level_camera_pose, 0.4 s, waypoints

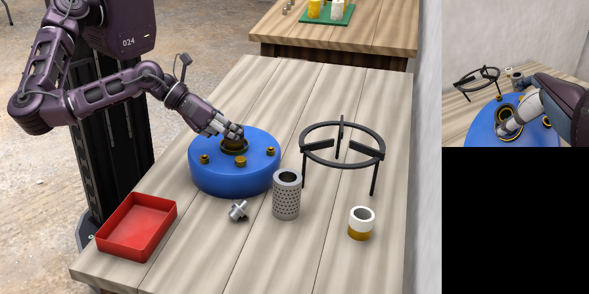R 1 529 887, 69 65 30, 40 0 -91, 81, tips 13 -7 104, 20 86 105, 5 86 105, -8 33 54, -18 33 50. Base. Camera 1474, -2 55 83, 100 3 0
R500632472569565530540500409081t500500500i500500500m500500500r500500500l500500500 B500500500

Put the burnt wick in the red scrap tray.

R501634475569564532542500409081r500500501
